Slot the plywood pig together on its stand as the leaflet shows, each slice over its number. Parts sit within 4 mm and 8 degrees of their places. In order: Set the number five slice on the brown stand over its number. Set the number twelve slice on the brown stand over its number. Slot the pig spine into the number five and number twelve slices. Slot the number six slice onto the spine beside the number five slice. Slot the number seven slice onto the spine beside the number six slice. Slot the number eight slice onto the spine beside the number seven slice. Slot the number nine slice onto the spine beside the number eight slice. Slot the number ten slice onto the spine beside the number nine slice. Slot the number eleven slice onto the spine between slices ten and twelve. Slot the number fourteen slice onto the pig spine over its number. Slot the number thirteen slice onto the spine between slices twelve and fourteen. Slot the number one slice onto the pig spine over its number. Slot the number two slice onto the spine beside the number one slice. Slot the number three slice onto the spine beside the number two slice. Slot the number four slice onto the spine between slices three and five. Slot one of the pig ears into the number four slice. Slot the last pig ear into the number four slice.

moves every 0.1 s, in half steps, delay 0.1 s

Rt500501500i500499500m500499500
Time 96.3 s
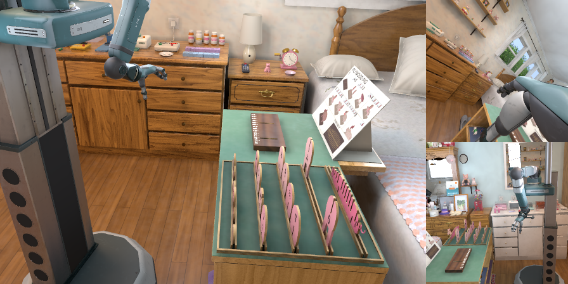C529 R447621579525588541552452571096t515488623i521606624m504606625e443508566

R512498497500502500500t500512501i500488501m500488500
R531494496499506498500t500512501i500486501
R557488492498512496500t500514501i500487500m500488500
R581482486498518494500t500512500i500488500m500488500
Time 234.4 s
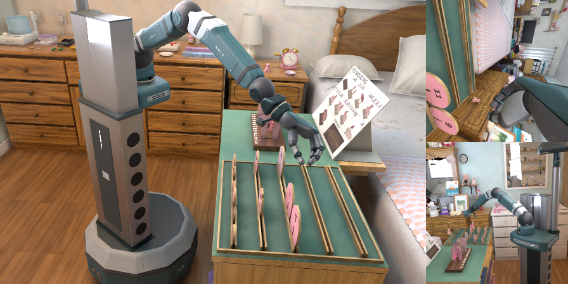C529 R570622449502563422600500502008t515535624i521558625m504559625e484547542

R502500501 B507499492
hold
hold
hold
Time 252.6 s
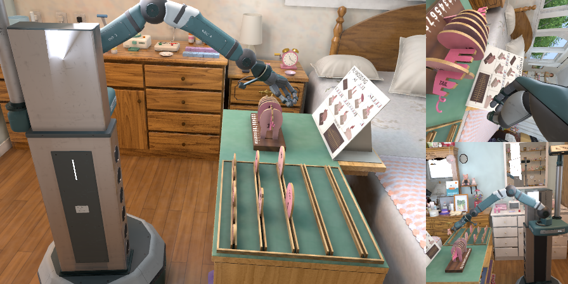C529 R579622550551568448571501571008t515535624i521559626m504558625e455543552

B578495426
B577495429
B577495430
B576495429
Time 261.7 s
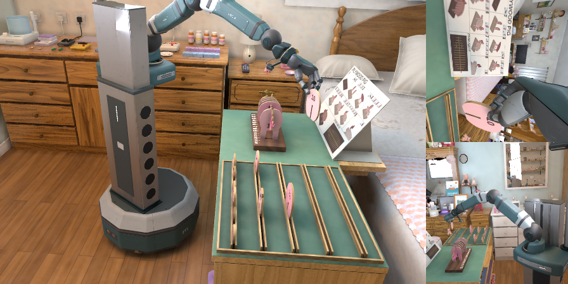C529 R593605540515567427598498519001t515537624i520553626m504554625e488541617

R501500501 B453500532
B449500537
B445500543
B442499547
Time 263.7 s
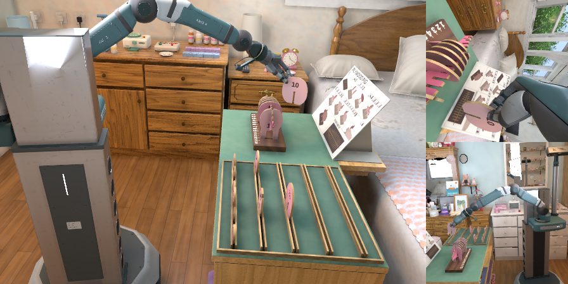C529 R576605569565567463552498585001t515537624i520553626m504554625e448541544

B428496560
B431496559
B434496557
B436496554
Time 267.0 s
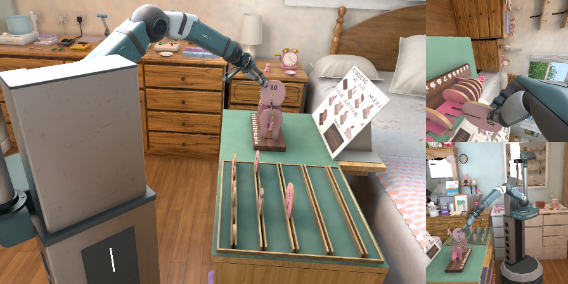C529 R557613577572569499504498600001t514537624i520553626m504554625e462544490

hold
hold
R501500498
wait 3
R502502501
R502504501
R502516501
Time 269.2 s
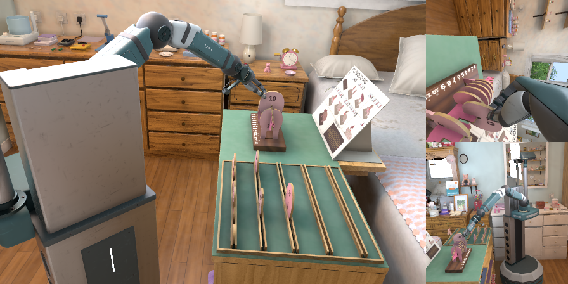C529 R557625577572569499504498600001t514537624i520553626m504554625e464549492

R500536500
R500536500
R498536499
R498536499
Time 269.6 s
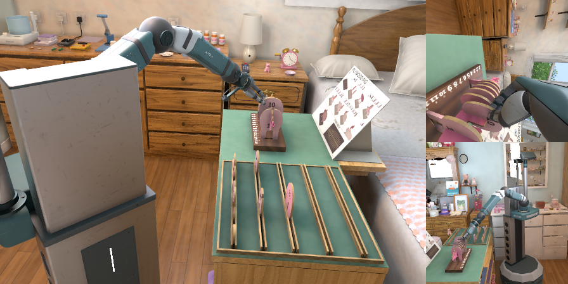C529 R557633577572569499504498600001t514537624i520553626m504554625e465552494

R500522500
hold
hold
R498500499t501510497i500492497m500497499
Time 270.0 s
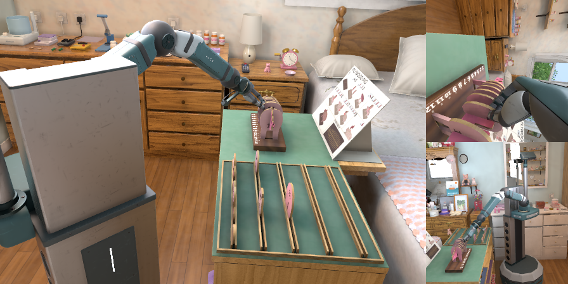C529 R557636577572569499504498600001t514537624i520553626m504554625e466554495

R499500497t500504499i500497499m500499500
R498498496t500499500i500501500m500501500
R497494498t500497500i499503500m500503500
R486480500
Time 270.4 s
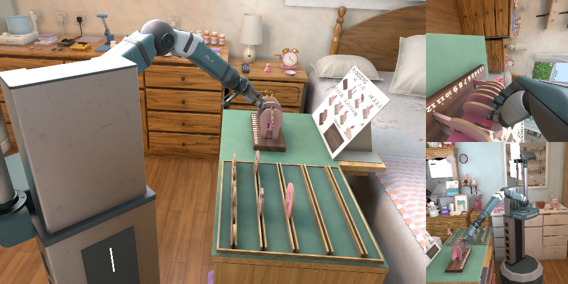C529 R557636576572569499504498600004t514535624i521554626m504555625e466554494

R477464500499498502500i500502500
R492444490500500500500t500501500i500504500m500501500
R518438476501504498500t501501500i501503500m500501500
R547456454499508497500m500501500
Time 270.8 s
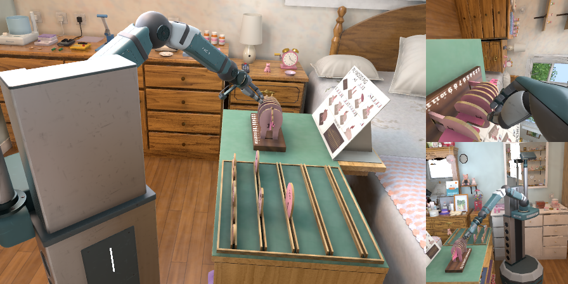C529 R555628575573569499503498600008t514534624i520558626m504557625e463548493

R567478438496510495500m500501500
R578492428495510492500
R577494426495510492500
R566494435497510493500
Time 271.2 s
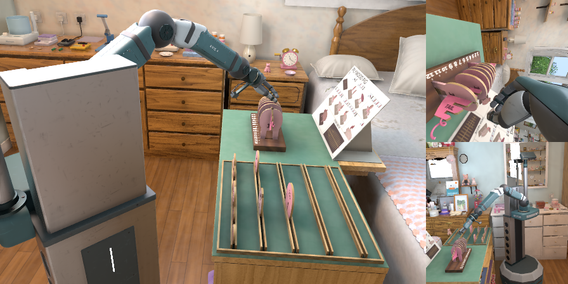C529 R568623562575566493510500600008t515535624i521559626m504558625e467546487

R552496447499508494500
R532498468
hold
hold
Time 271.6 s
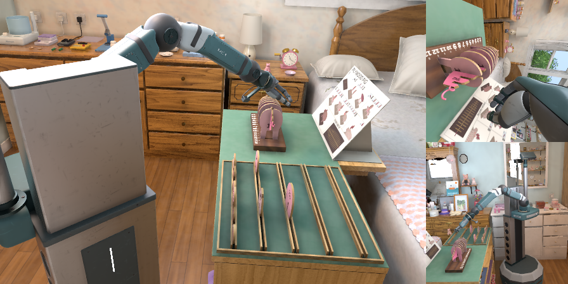C529 R577622553576564489515500599008t515535624i521559626m504558625e471548484

hold
B501500498
B505500494
B511500489
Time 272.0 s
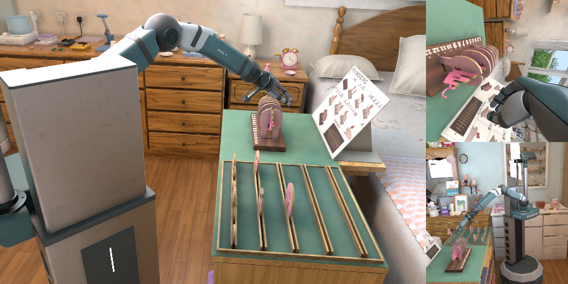C529 R578622552576563488515500599008t515535624i521559626m504558625e471548484

B517500485
B523500481
B530500476
R501500498 B536500472
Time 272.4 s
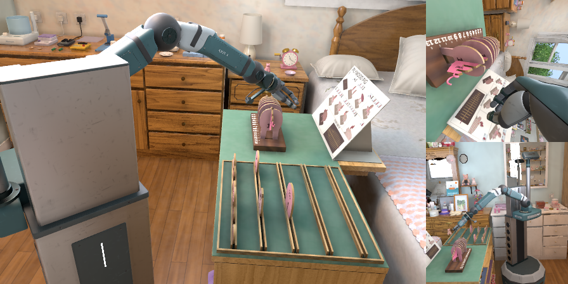C529 R582622546575563482523500597008t515535624i521559626m504558625e470548485

B541500467
B545500460
R501500498500500500500 B550499453
B555499446
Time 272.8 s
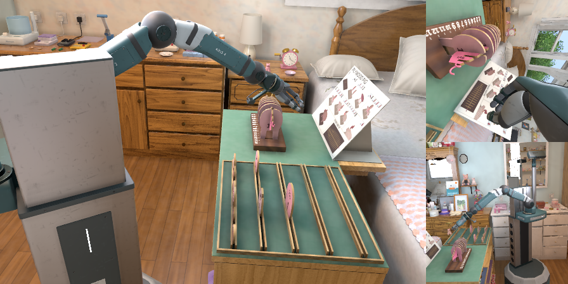C529 R585622540573563473534500594008t515535624i521559626m504558625e467548493

B559498441
B563498435
R500500498 B566497430
B569497426
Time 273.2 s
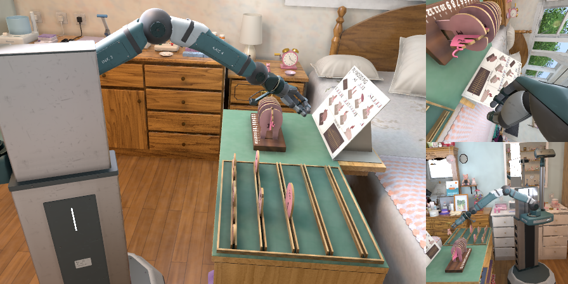C529 R588622530566563460551500586008t515535624i521559626m504558625e464548504

B571496422
B573496421
B575495418
R500500500 B576495417
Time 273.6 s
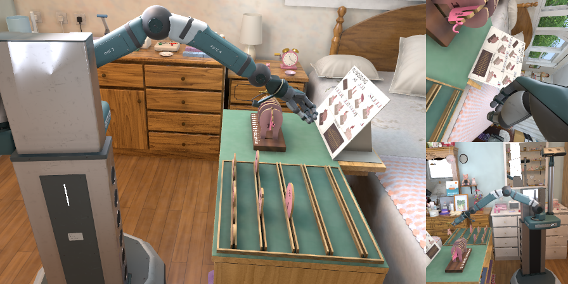C529 R590622515556563447569500572008t515535624i521559626m504558625e463548518

B576495416
B577494417
B576494417
B574494420
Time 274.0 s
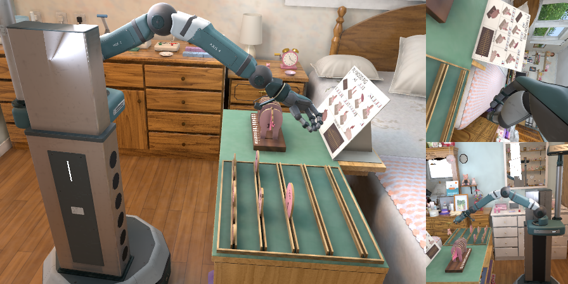C529 R587622498541563434585500553008t515535624i521559626m504558625e465548532

B573495422
B571495425
B569495427
B566495428
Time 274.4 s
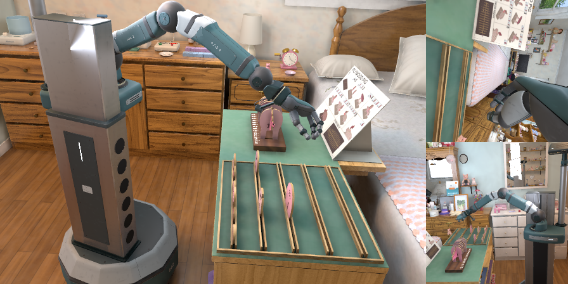C529 R582622485525563427594500533008t515535624i521559626m504558625e470548545

B562496434
R500500500 B558496439
B555496442
R500500500 B550497447
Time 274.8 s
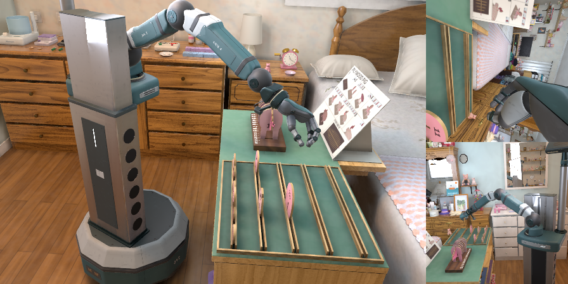C529 R575622474511563423599500514008t515535624i521559626m504558625e477548555

B545497454
R501500499 B540498459
B534498465
R503500503 B528499473
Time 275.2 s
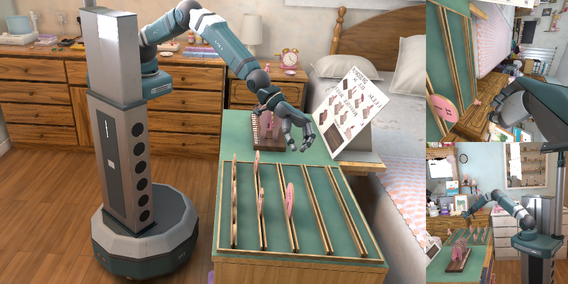C529 R569622467500563423600500500008t515535624i521559626m504558625e484548561

B522499479
B516499485
R502500501 B510499490
R500500500
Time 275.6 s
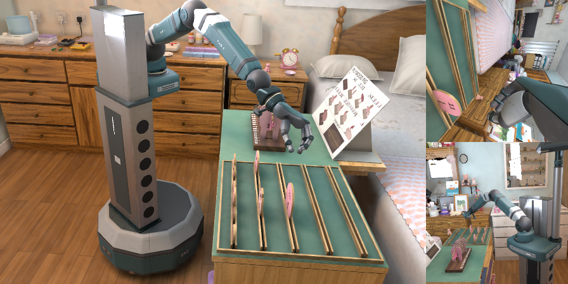C529 R567622465495563423600500494008t515535624i521559626m504558625e488548564

hold
hold
hold
hold
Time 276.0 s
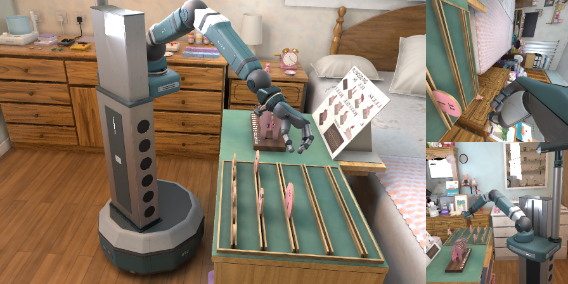C529 R567622465495563423600500494008t515535624i521559626m504558625e488548565

hold
hold
hold
hold
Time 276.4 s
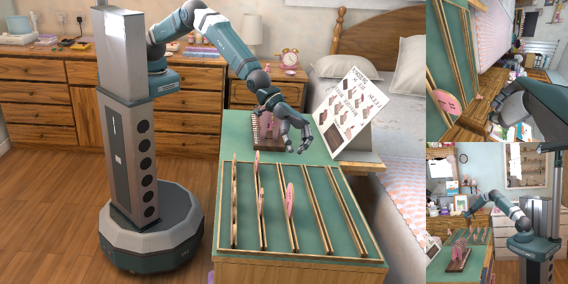C529 R567622465495563423600500494008t515535624i521559626m504558625e488548565

R500522500t500494500i500506499m500506500
R498548499t500492500i500508499m500508500
R500576497i500507500m500507500
R500586497
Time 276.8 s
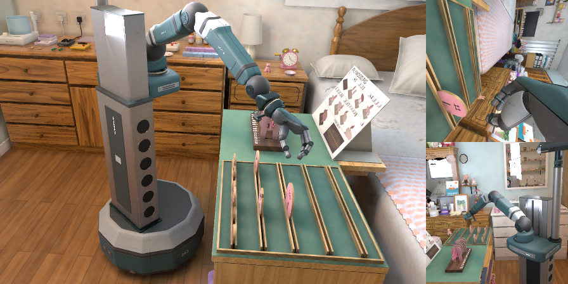C529 R566629464495563423600500494020t515529624i521565625m504564625e489550564

R498580499498500499500
R498562499
R500534500
hold
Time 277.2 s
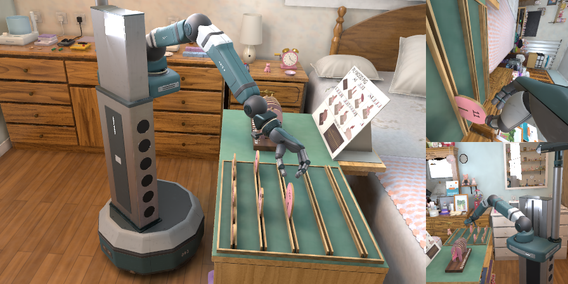C529 R566644464495563422600500494024t515527624i521567625m504567625e492559560

hold
hold
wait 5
R500520500t500505500i500495500m500495500
R500540500
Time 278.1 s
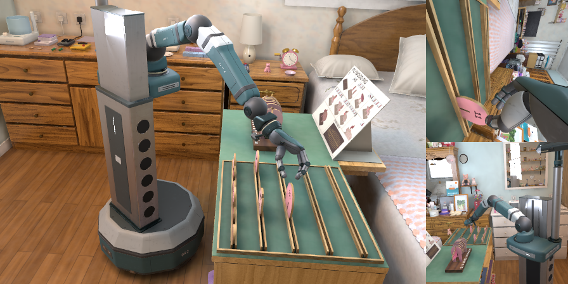C529 R567644464495563422600500494024t515527624i521567625m504567625e492560560

R500546500t500505500i500494500m500495500
R502536501t500504500i500494500m500495500
R500520503t500504500i500494500m500495500
Rt500504500i500494500m500495500
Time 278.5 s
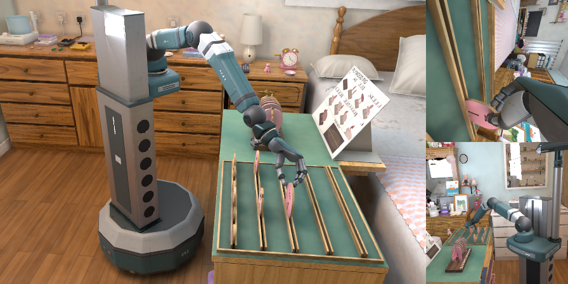C529 R567652464495563422600500494012t515533624i521560626m504560625e493565559

R500500500t500504500i500494500m500495500
Rt500504500i500494500m500495500
Rt500499500i500498499m500495500
Rt500505498i500496498m500499499
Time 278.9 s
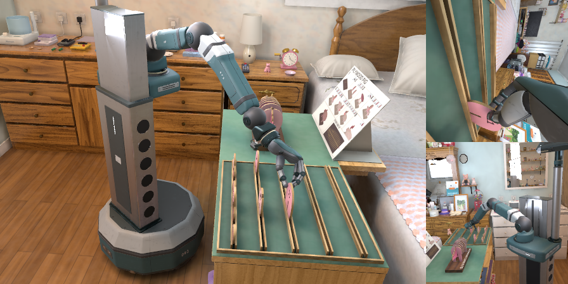C529 R567653464495563422600500494003t515536625i521554626m504555626e493565559

Rt501511496i499492496m500499498
Rt502519494i499492496m501497498
Rt502519493i499492495
R499498502t502518494i499492496m500498499
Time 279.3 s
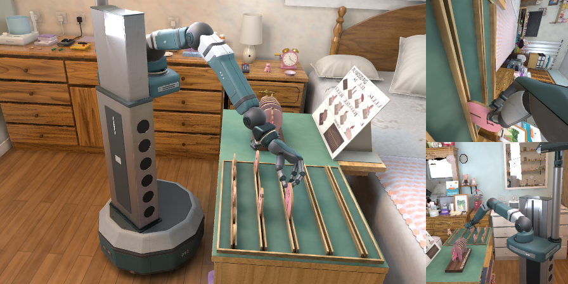C529 R567653464495563422600500494001t515535625i521551626m504553624e493565559

R499490502m500497498
R500478500499498502500t502515495
R500462500
R500446500
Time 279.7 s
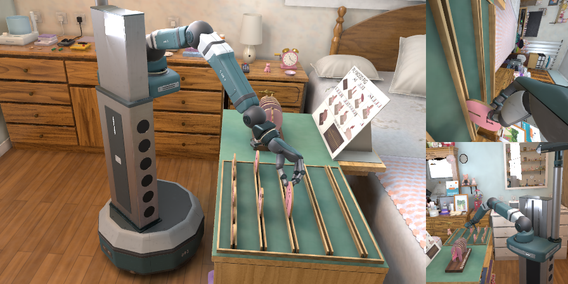C529 R567651464495563422600500494001t515537624i520553626m504554625e493564559

R500426500
R502408501
R506400509
R512402524501498498500
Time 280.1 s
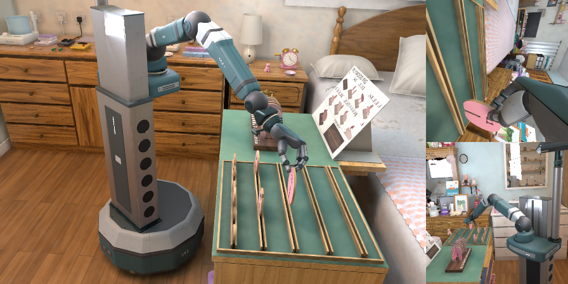C529 R567636464496562422600500495001t515537624i520553626m504554625e491555562

R523414542501494498500
R531424558498492499500
R537434570498490499500
R538442573500490497500
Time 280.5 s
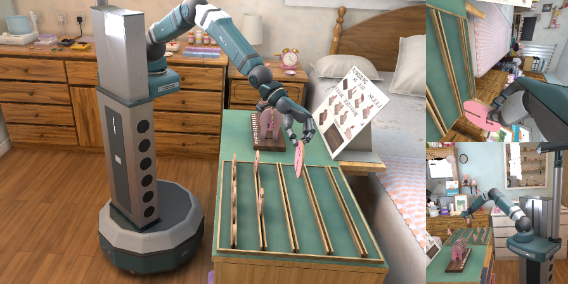C529 R571618472499562422600499498001t515537624i520553626m504554625e489543569

R534452565500490497500
R526462552498492499500
R517478530
hold
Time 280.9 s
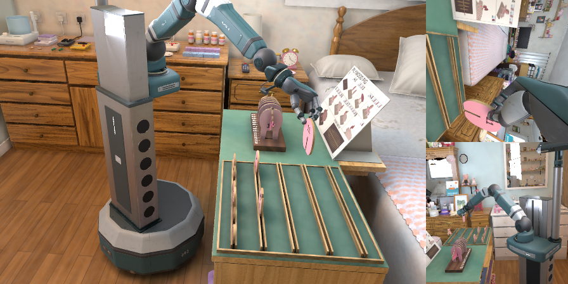C529 R578607486506561421600498506001t515538624i520553626m504554625e488535577

R502500501
hold
R500500503500500500500
hold
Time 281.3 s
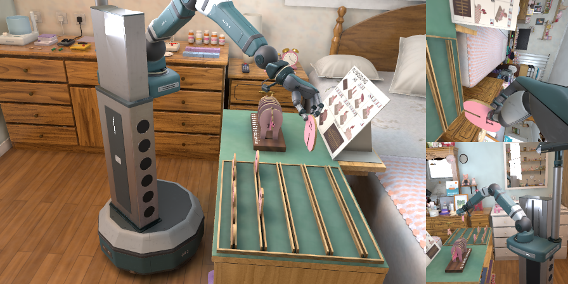C529 R579607487507562422600498506001t515538624i520553626m504554625e488535578

hold
hold
hold
B499500502
B495500506
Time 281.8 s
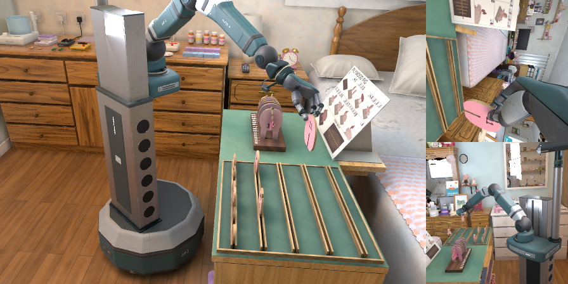C529 R579607487507562422600498507001t515537624i520553626m504554625e488535578

B489500512
Rm500495497 B482500516
B476500520
R500500500 B470500525
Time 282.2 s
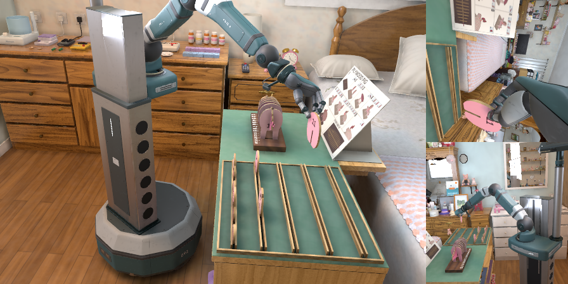C529 R583607493511562422599498512001t515537624i520553626m504553624e486535578

R500500503 B464500530
B458500536
B453499543
B449499551
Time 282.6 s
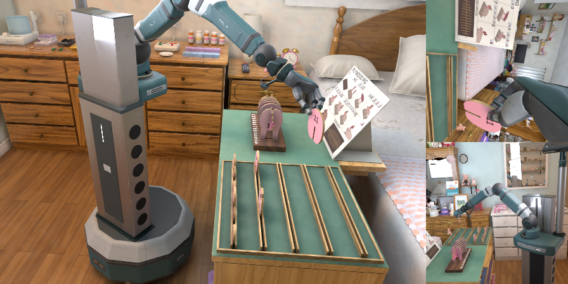C529 R585607499520562424597498524001t515537624i520553626m504553624e480535573

R501500501500500500500 B444499557
B440498562
B436498569
B434497573
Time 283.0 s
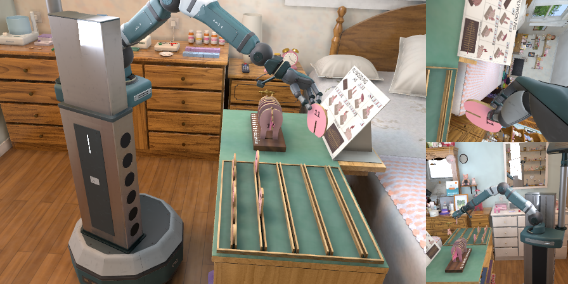C529 R587607510534562429591497541001t515537624i520553626m504553624e470535564

R501500502 B431496578
B428496581
B426496582
B425495585
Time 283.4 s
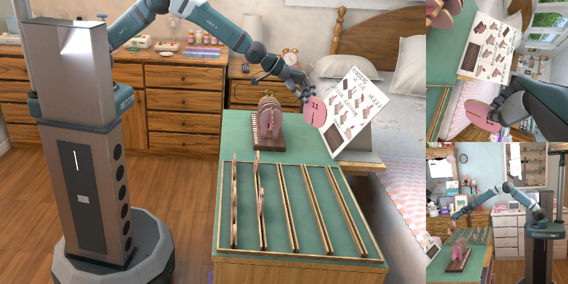C529 R586607525549562438580497560001t515537624i520553626m504553624e461535552

B425494587
R500500502 B424494586
B424494584
B425494583
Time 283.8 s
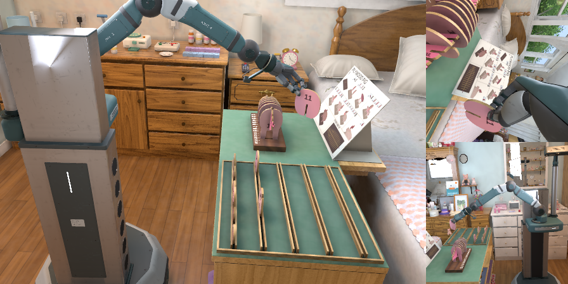C529 R582607542563562452562497578001t515537624i520553626m504553624e454535536

B427495581
B429495579
B431495577
B433495575
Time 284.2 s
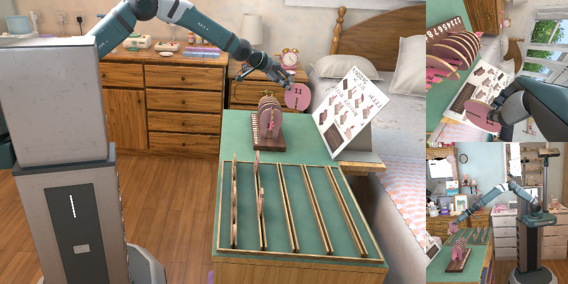C529 R575607555572562468542497591001t515537624i520553626m504553624e452535520

B437495569
B441496565
B445496559
R502500501 B450497554
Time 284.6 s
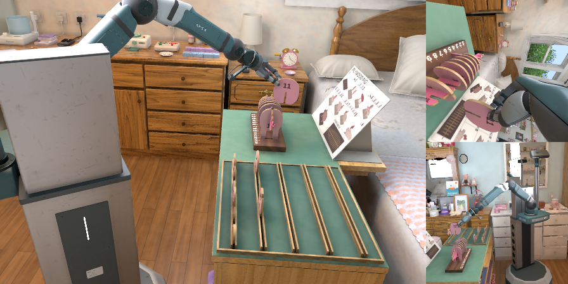C529 R566607566577562484523497597001t515537624i520553626m504553624e453535506

B455497549
B460498543
B466498536
R500500500 B471498529
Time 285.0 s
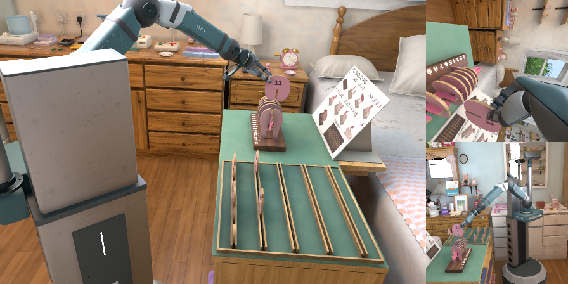C529 R559607572578562495509497600001t515537624i520553626m504553624e455535496

R500500500 B478499522
R500500500 B484499514
R501500498 B491499509
hold
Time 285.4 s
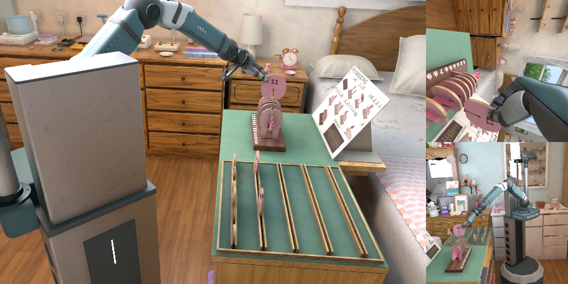C529 R556607573579562500502497600001t515537624i520553626m504553624e458535490

hold
hold
hold
hold
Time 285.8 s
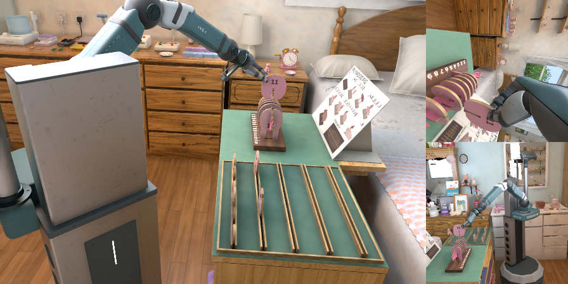C529 R556607573579562500502498600001t515537624i520553626m504553624e458535490

hold
hold
hold
R501502498
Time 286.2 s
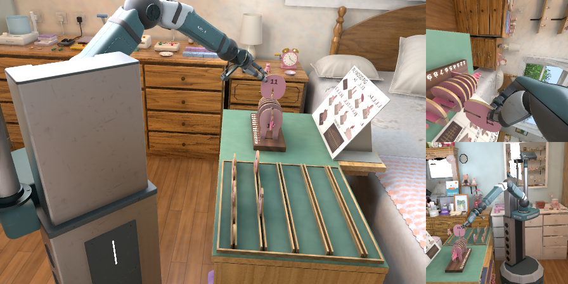C529 R556607574579562500502498600001t515537624i520553626m504553624e458535490

R501518494496500500500
R503534488491498499500
R505540489
R504536493
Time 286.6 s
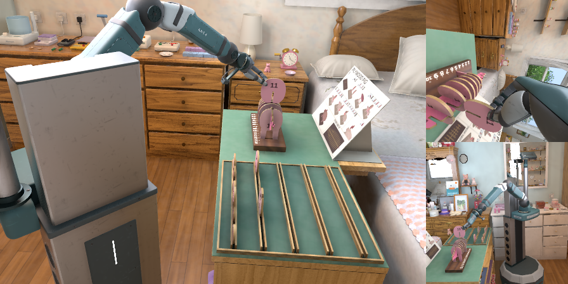C529 R556611572579561498501501600001t515537624i520553626m504553624e459536490

R501520498498500499500
hold
R498500499
hold
hold
